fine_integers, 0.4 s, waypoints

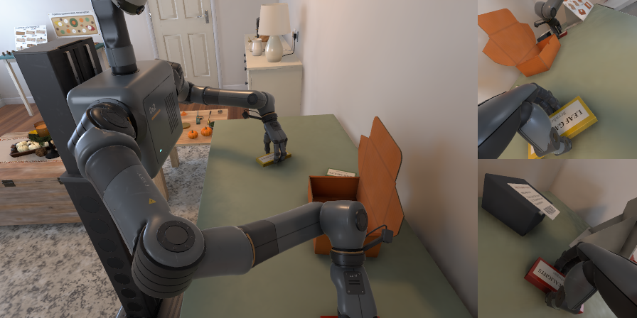R 588 -360 797, 0 -4 -100, 7 -100 4, 37, tips 16 19 123, 26 72 125, 6 73 124, -13 40 60. L 415 293 797, -5 -7 -100, -57 82 -3, 49, tips 17 -12 124, 26 -78 125, 6 -78 125, -13 -40 59. Base. Camera 427 -690 1406, -13 84 -53, 99 11 -6
58838,-35990,79725,30989,1021,-66,3682,1624,1923,12325,2584,7236,12471,560,7275,12425,-1324,4009,5958,41450,29289,79715,9239,-29292,864,4936,1655,-1206,12378,2637,-7803,12488,560,-7783,12472,-1327,-4036,5927,0,0,0

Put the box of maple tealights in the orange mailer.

58838,-36006,80832,30896,1150,-78,2223,1850,4473,11714,2489,5967,12218,560,6094,12074,-1334,4187,5632,41460,29291,80822,9387,-29330,916,3488,1867,-3976,11878,2542,-6459,12293,560,-6437,12159,-1326,-4136,5775,0,0,4
